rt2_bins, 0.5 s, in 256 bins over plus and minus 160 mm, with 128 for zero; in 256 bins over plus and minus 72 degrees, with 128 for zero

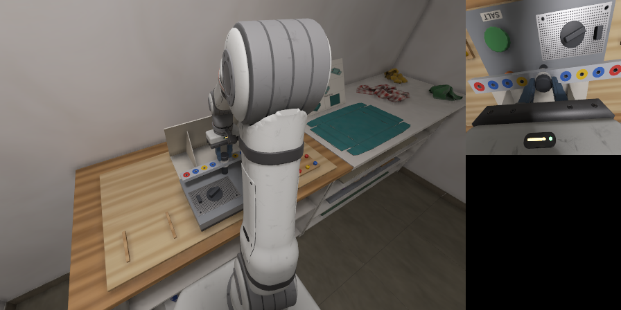R 468 -111 164, 1 -1 -100, 4 100 -1, 33. Base. Camera -4 110 660, 64 -35 -69, -48 -88 0

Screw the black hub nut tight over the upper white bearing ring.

0 128 128 128 128 128 166 144 128 128 128
